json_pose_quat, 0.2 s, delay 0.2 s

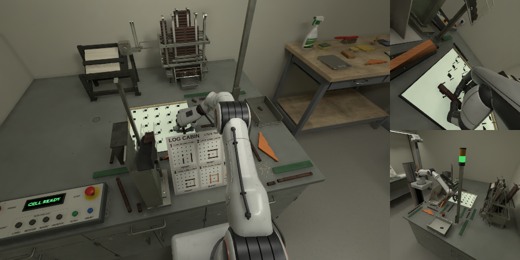R 784 50 804, 23 13 -96, -2 99 13, 2, tips 25 49 154, 26 82 156, 9 64 89, -15 61 79, -31 59 72. Base. Head -12 47. Camera 21 140 1642, 67 -14 -73, -21 -98 0
{"arm": {"position": [0.784, 0.050, 0.804], "rotation": [0.117, -0.002, 0.991, 0.064], "gripper": 0.002, "thumb": [0.025, 0.049, 0.154], "index": [0.026, 0.082, 0.156], "middle": [0.009, 0.064, 0.089], "ring": [-0.015, 0.061, 0.079], "little": [-0.031, 0.059, 0.072]}, "base": [0.000, 0.000, 0.000], "head": [-0.208, 0.821]}

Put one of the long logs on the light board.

{"arm": {"position": [0.784, 0.050, 0.803], "rotation": [0.117, -0.002, 0.991, 0.065], "gripper": 0.006, "thumb": [0.025, 0.046, 0.154], "index": [0.026, 0.085, 0.156], "little": [-0.030, 0.059, 0.072]}, "head": [-0.205, 0.819]}
